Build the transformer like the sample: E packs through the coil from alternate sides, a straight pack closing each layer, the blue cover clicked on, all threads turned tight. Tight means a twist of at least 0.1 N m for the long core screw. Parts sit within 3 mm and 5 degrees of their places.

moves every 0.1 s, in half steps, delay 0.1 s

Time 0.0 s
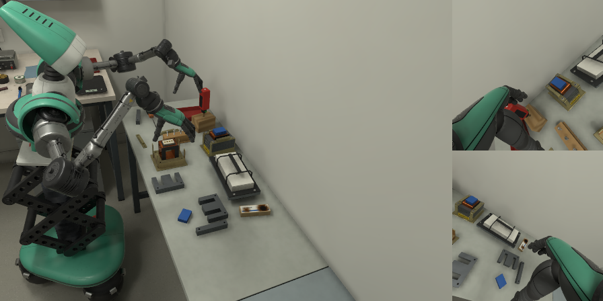C536 R467661491500600500597500526096t515488623i521606624m504606625r487607622l472604602e397667440 L469680612500600500404500473096t515512623i521394624m504394625r487393622l472396602e387669657

hold
R498492499 L498492499
R496478498e503490503 L498476499e502500486
R496460498501500498500e504476506 L497458501501500498500e500494476
R496446500e507464510 L496446500e497480472
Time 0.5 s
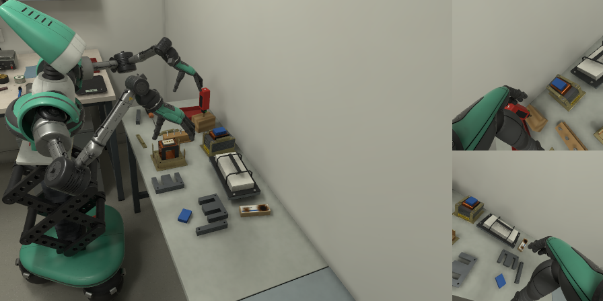C536 R467656491501600500597499526096t515488623i521606624m504606625r487607622l472604602e398665442 L469674612501600500404501473096t515512623i521394624m504394625r487393622l472396602e388669654

R496444500e513464515 L496444500e499472473
R500448500e511464514 L500450500e500470476
R504460502e505466509 L502464501e496474480
R504464502e501466507 L502466501e496474480
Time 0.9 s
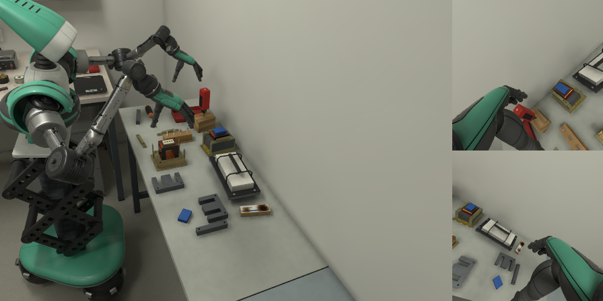C536 R467645491501600501597499526096t515488623i521606624m504606625r487607622l472604602e400658444 L468664612501600501404501473096t515512623i521394624m504394625r487393622l472396602e387662649

R502462501e501466507 L502464501e497474479
R500468500e499468506 L500468500e497478479
R502480501e495474502 L500482500499500502500e497488479
R502496501499500502500e498490504 L502496501e499502484
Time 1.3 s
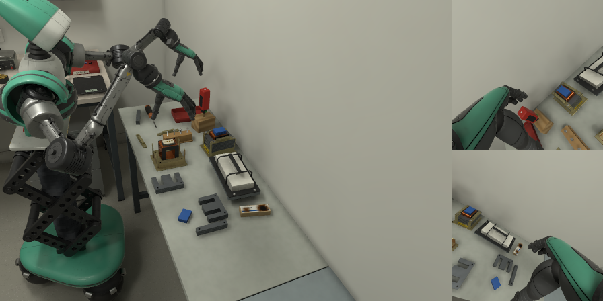C536 R467638491501600500597499526096t515488623i521606624m504606625r487607622l472604602e400651445 L468657612500600500404500473096t515512623i521394624m504394625r487393622l472396602e386658645

R502502501
hold
hold
hold
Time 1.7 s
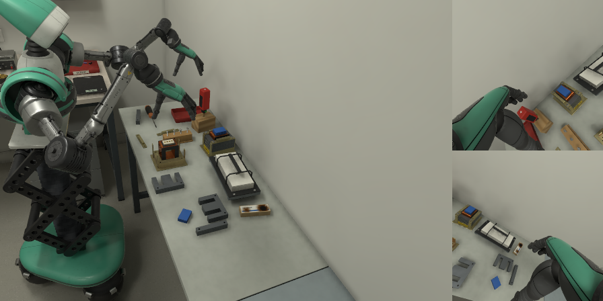C536 R467639491500600500597500526096t515488623i521606624m504606625r487607622l472604602e400651446 L469658612500600500404500473096t515512623i521394624m504394625r487393622l472396602e387659644

hold
Ri501500500r500495501 L498498499
Rm501500500r500472499l501485506
Ri502500500m502500500r501440477l505454502
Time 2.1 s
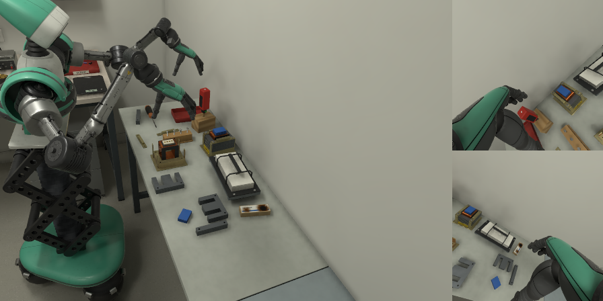C536 R467639491500600500597500526096t515488623i522605624m504606625r487596623l472601604e400651446 L469658612500600500404500473096t515512623i521394624m504394625r487393622l472396602e387659644

Rr502443452l507438477
Rr505469448l506455454
Rr502494470l504484459
Rr500499493l500499480
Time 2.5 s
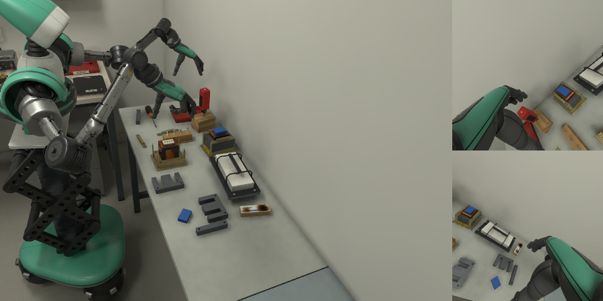C536 R467639491500600500597500526096t515488623i523606624m506606625r490540569l478538566e400651446 L469658612500600500404500473096t515512623i521394624m504394625r487393622l472396602e387659644

Rr500500498l501500497
R500508500500498500500t500504501i500493501m500496500r500500497l501500497 L493502506t500496501i500504501m500504500r500505500l500503502
R500530500500494500500t500510501i500487501m500490500 L477514516500502500500t500490501i500510501m500510500r500510500l500507504
R498556499500490500500t500511501i501486501m500488500r500500499 L460528530500506500500t500489501i500512501m500512500r500512500l500509504
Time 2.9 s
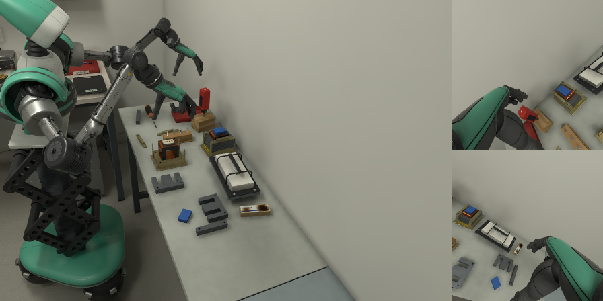C536 R467642491500600500596500528092t515493624i523598626m506602625r490540566l479539560e398652444 L467659614500600500403500474093t515507624i521400625m504398625r488399622l472399604e385660645

R498582499501486498500t500513500i501489500m500488500 L440540545500510500500t500487500i500512500m500512500r500512500l501509504
R498596499501484498500t500512500i500489500m500488500e423482452 L427546553500510500500t500488500i500511500m500512500r500512500l501508503
R497592503500484500500t500512500i500489500m500488500e441488466 L431544550500510500500t500488500i500511500m500512500r500512500l500509502
R497582503500484500500t500513500i500489500m501488500e469530490 L438538544500508500500t500487500i500511500m500512500r500512500l500512501
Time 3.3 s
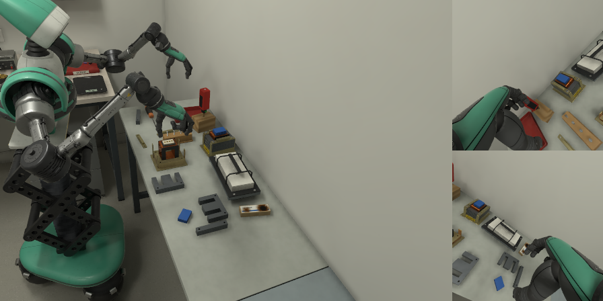C536 R467660491501600500592500538061t515508624i524582626m506586625r490540566l479539559e385651436 L453668624501600500402501481062t515492624i521415626m504415625r488415622l473411609e371670657

R500588500500484500500t500511500i500488500m501488500e484570506 L438542544500508500500t500489500i500511500m500512500r500512500l500513500
R501600498502484501500t500510500i500488500m500488500e480582511 L430550552501510503500t500490500i500512500m500512500r500512500l500512500
R500610500500482500500t500509500i500487500m500488500 L423554557501512503500t500492500i500506500m500505500r500505500l500505500
R498610499500482500500t500509500i500494500m500488500 L420552560500512500500t500498500i500504500m500505500r500504500l500504500
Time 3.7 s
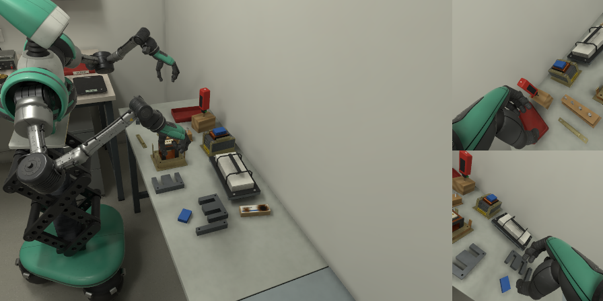C536 R468681491501600501587499550032t515521624i524567626m506570625r490540566l479539559e381666438 L439679635500600500401500488035t515479625i521429626m504428625r488428622l473426609e352677667

R496610498500480500500t500510500i500495500m500495500 L417554561500512500500t500497500i500502500
R497612501500480500500t500504500m500496500 L418554559499512502500t500497499i500504499
R500608500501482498500t500504500 L424552555499510502500t500499500i500501500l500501500e365454530
R500596500501484498500t500503499i499498499m500497499 L434546547500510500500t500499500e384464513
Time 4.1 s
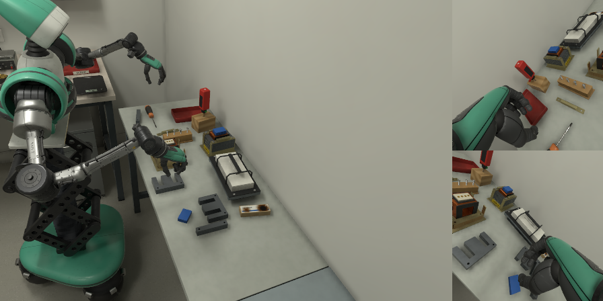C536 R467705491501600501579499562018t515529625i524562626m507563626r490540566l479539559e375677441 L421690647501600500400501496029t515475624i521432625m504431625r488430622l473428609e323673675

R500584500500486500500t500502500i500500499m500499500 L440542541502510501500e413514484
R500574500498488499500 L445540539501508503500e434546466
R500562500499488497500i500501500 L453534536499506502500e445540466
R500540500 L469522525
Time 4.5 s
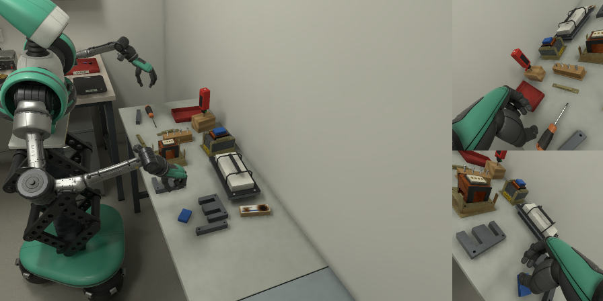C536 R467723491501600501571499570016t515531625i524562625m507562626r490540566l479539559e373682443 L409699656501600500400501503029t515475624i521431626m504431625r488430622l472428609e307678670

R500516500500498500500
hold
hold
hold
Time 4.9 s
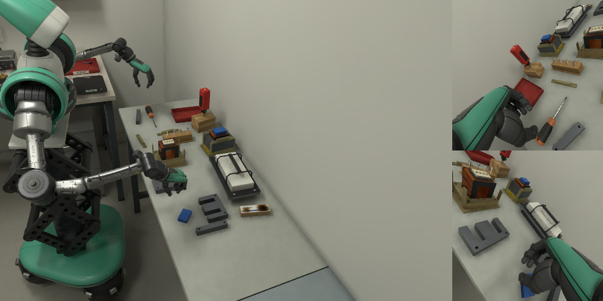C536 R467723491501600501571499570016t515531625i523562625m507562626r490540566l479539559e373683444 L408699657501600500400501503029t515475624i521431626m504431625r488430622l472428609e305679669

hold
hold
R500496500
hold
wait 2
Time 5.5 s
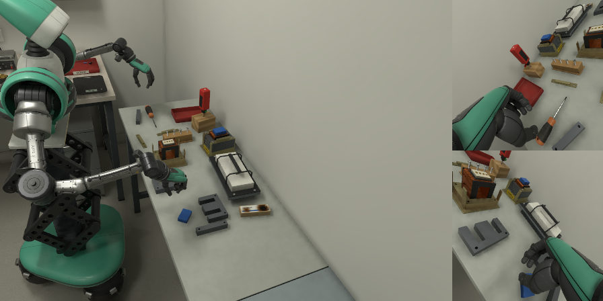C536 R467723491501600501571499570016t515531625i523562625m507562626r490540566l479539559e373682444 L408699657501600500400501503029t515475624i521431626m504431625r488430622l472428609e305679669

B501498500
B505491500
B511479500
L504500495 B518466500
B524455500
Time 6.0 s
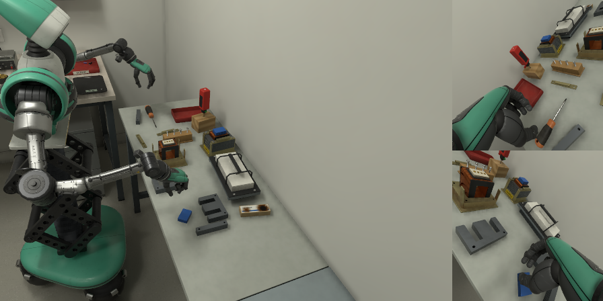C536 R471722487502600500571499570016t515531625i523562625m507562626r490540566l479539559e379682437 L412699653501600499400501503029t515475624i521431626m504431625r488430622l472428609e311679663

B527449500
B528447500
B527450500
B523457500
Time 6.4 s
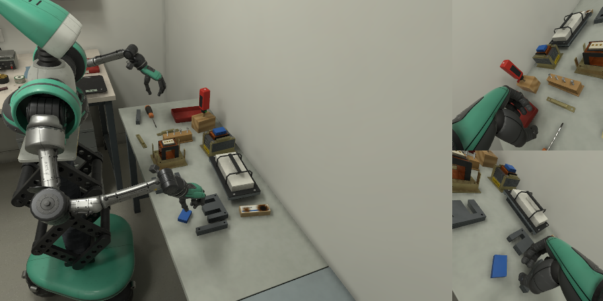C536 R489723468501600501571499570016t515531625i523562625m507562626r490540566l479539559e396682419 L430699634501600500400501503029t515475624i521431626m504431625r488430622l472428609e328679644

B518467500
B511478500
hold
hold
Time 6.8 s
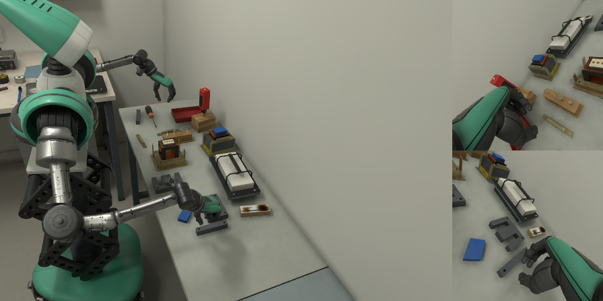C536 R499724457501600501571499570016t515531625i523562625m507562626r490540566l479539559e404682410 L440699623500600500400500503029t515475624i521431626m504431625r488430622l472428609e336679636

hold
hold
hold
hold
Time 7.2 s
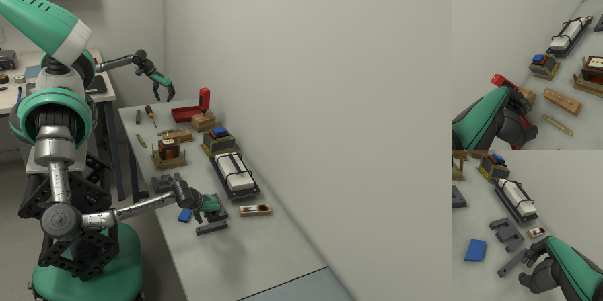C536 R498722458501600500571499570016t515531625i523562625m507562626r490540566l479539559e404682411 L439699625501600500400501503029t515475624i521431626m504431625r488430622l472428609e336679636

hold
hold
hold
hold
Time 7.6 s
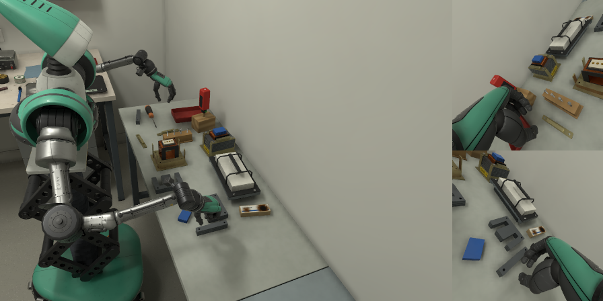C536 R498723458501600501571499570016t515531625i523562625m507562626r490540566l479539559e404682411 L439699624501600500400501503029t515475624i521431626m504431625r488430622l472428609e336679636

R504500515500486500500
R509500533500472500500
R515500553500454500500
R517502567503442499500
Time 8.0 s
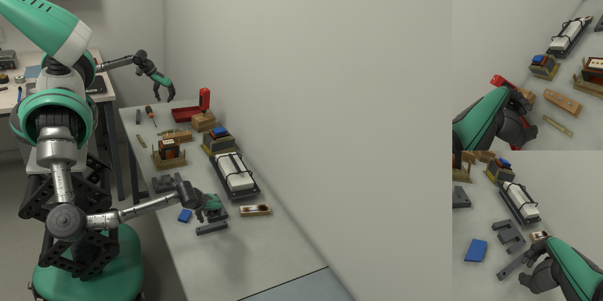C536 R499723462501600501561499579016t515531625i523562625m507562626r490540566l479539559e410683414 L439699624501600500400501503029t515475624i521431626m504431625r488430622l472428609e336679636

R519500575503436499500
R519500575503436499500
R520500575501436498500
R520500575501436498500
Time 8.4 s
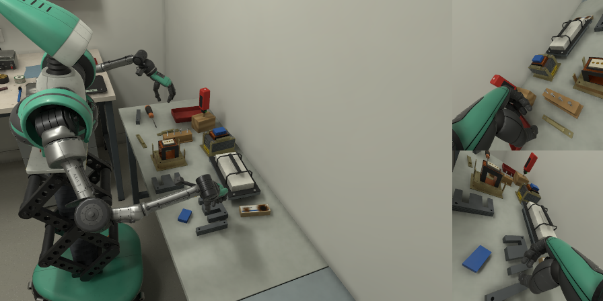C536 R504723478500600502518498598016t515531625i523562625m507562626r490540566l479539559e427685427 L439699624501600500400501503029t515475624i521431626m504431625r488430622l472428609e336679636

R520500575502436501500
R519500573502438501500
R516498560501448498500
R511498543501462498500
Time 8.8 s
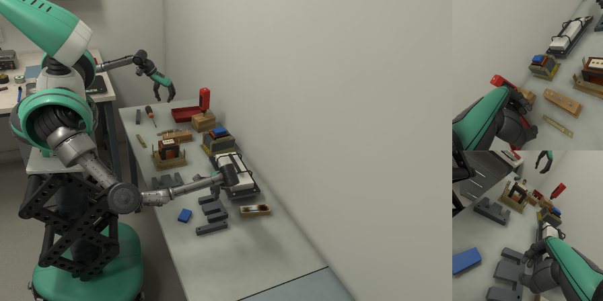C536 R508724494498600503472496596016t515531625i523562625m507562626r490540566l479539559e442682446 L439699624501600500400501503029t515475624i521431626m504431625r488430622l472428609e336679636

R504498520500480500500
hold
R501500498
R500500500
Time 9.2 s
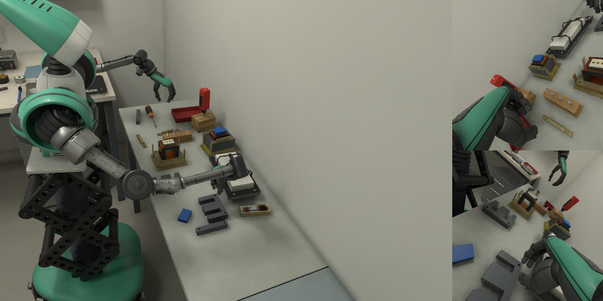C536 R509724498498600503460496591016t515531625i523562625m507562626r490540566l479539559e445680450 L439699624501600500400501503029t515475624i521431626m504431625r488430622l472428609e336679636

hold
hold
R497514492
R492530483498500499500
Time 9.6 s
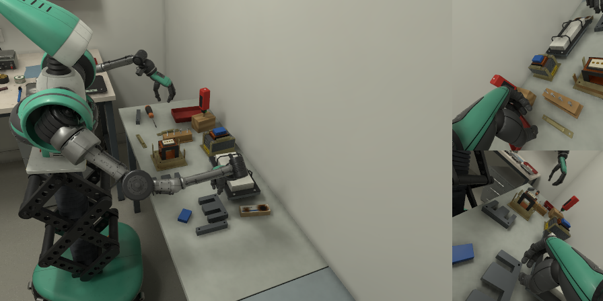C536 R509725498498600503460496592016t515531625i523562625m507562626r490540566l479539559e445680450 L439699624501600500400501503029t515475624i521431626m504431625r488430622l472428609e336679636

R486546474496500498500
R485552471495500497500
R489546480
R494530493
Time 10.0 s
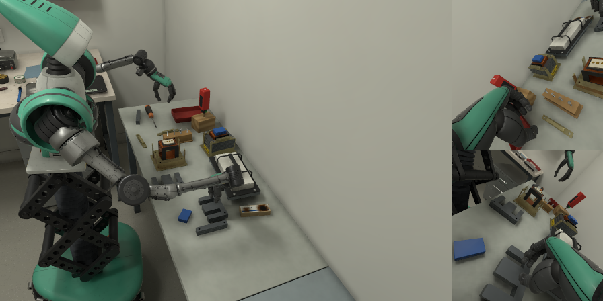C536 R506734493499600500460500592016t515531625i523562625m507562626r490540566l479539559e441684447 L439699624501600500400501503029t515475624i521431626m504431625r488430622l472428609e336679636

R498522499
R500518500
R500510500
hold
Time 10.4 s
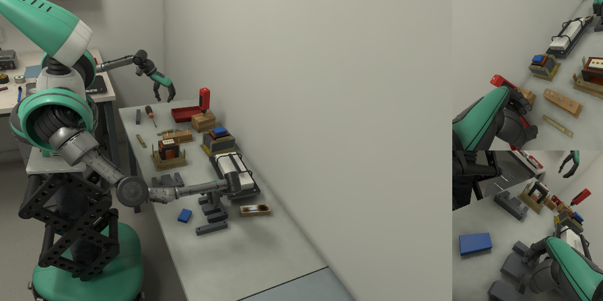C536 R506737492500600500460500592016t516531624i523562625m507562626r490540566l479539559e441684447 L439699624501600500400501503029t515475624i521431626m504431625r488430622l472428609e336679636

hold
Rt499500500m500501500
Rt499497500i500503501m500504500
R500500500504500502500t499490500i500508500m500510499
R499494497507500503500t499483500i500512500m499516499
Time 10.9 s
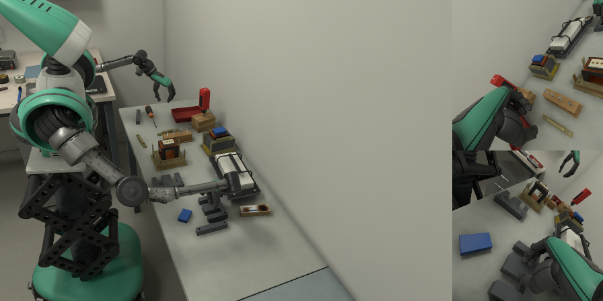C536 R506737492499600501460499592022t515529624i523565625m507566625r490540566l479539559e441684447 L439699624501600500400501503029t515475624i521431626m504431625r488430622l472428609e336679636

R501492498t500487500i500512500m500510500
Rt500495500i500506500m500504501
Rt500501500i500501500m500499501
hold
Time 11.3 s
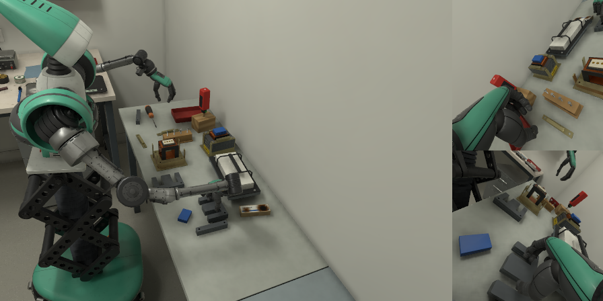C536 R506737492498600503460496592042t515518624i523575625m506575626r490540566l479539559e441684447 L439699624501600500400501503029t515475624i521431626m504431625r488430622l472428609e336679636

hold
R500500500
R500506500
R498514499
R497518501
R499516502
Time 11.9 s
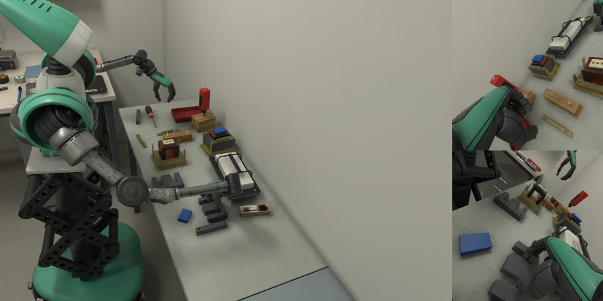C536 R506739492498600503460496592042t515519624i523575625m506575626r490540566l479539559e441685448 L439699624501600500400501503029t515475624i521431626m504431625r488430622l472428609e336679636

R500510500
hold
hold
hold
hold
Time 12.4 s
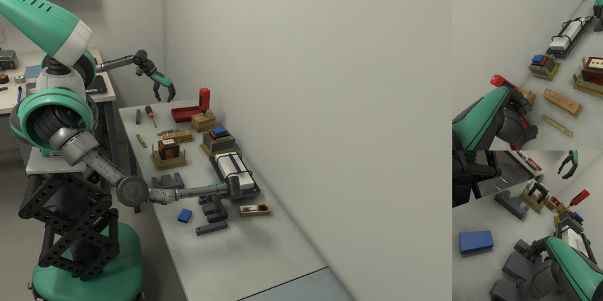C536 R506740492498600503460496592041t515519624i523575625m506575625r490540566l479539559e441685448 L439699624501600500400501503029t515475624i521431626m504431625r488430622l472428609e336679636

hold
R501502498
Rm501500499
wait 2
Rt500505500i500495500
Rm500501501
R500500500i500501500
Ri500498499m499499500
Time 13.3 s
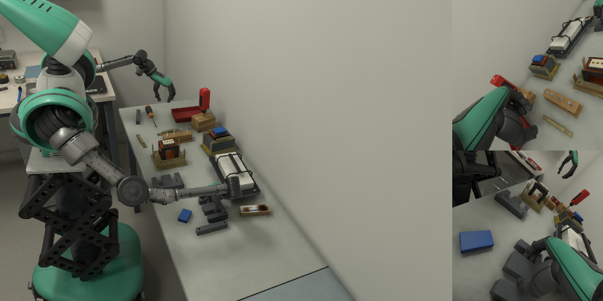C536 R506741492498600503460496592037t515523624i524574625m506575625r490540566l479539559e441685448 L439699624501600500400501503029t515475624i521431626m504431625r488430622l472428609e336679636

Rt501510498i499493499m499495499r500500498l500501498
Rt502517496i499489498m499491498r500500497l501500497
Rt502519495i499489498m500491498r500500497l501500497
Rt502520495i499488498m500491498r500500497l501500497
Rr500500497
Rr500500497l500500498
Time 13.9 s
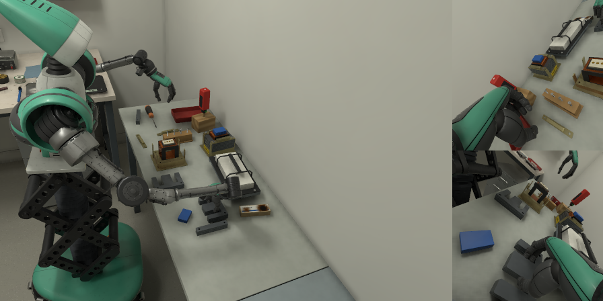C536 R506741492498600503460496592035t515523624i524573625m506573625r490540561l479539555e441685448 L439699624501600500400501503029t515475624i521431626m504431625r488430622l472428609e336679636

Rr500500497l500500498
hold
R500494500t501520495r500501498l500501498
R500484500
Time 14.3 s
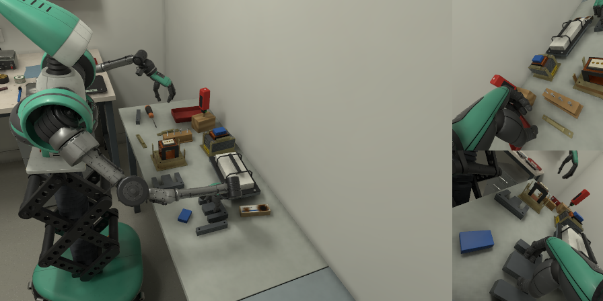C536 R506740492498600503460496592035t515523624i524573626m506573625r491540559l479540553e441685448 L439699624501600500400501503029t515475624i521431626m504431625r488430622l472428609e336679636

R496466505500496500500
R490446513501490498500m500491497r499501498l500501499
R476440529501476498500
R459450551500460500500
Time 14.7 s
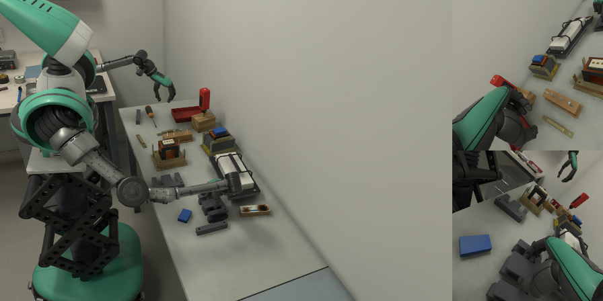C536 R504733494499600503455497589035t514523624i524573626m507573625r490541557l479541552e441684447 L439699624501600500400501503029t515475624i521431626m504431625r488430622l472428609e336679636

R447464568499450502500r500502499l500501499
R444470573499446502500
R445468572500446500500e521482532
R443468571502446501500e527466523
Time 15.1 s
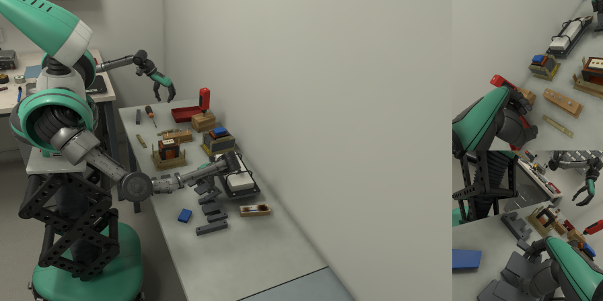C536 R494726508498600502426497567035t514523624i524573626m507573625r490543556l478542551e445682454 L439699624501600500400501503029t515475624i521431626m504431625r488430622l472428609e336679636

R442470568502446501500e530460527
R444470569500446500500e529458538
R444470569499446502500e529454546
R443468571501446503500e529452553
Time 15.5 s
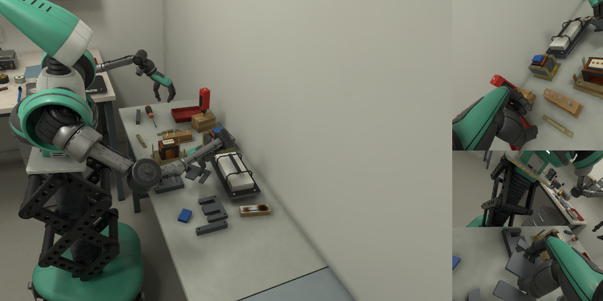C536 R482720523497600501405497533035t514523624i524573626m507573625r490543556l478542551e451673462 L439699624501600500400501503029t515475624i521431626m504431625r488430622l472428609e336679636

R443468571502446501500e524450557
R444470569500446500500e520446566
R444470569500446500500e514442575
R444470569500446500500e507440580
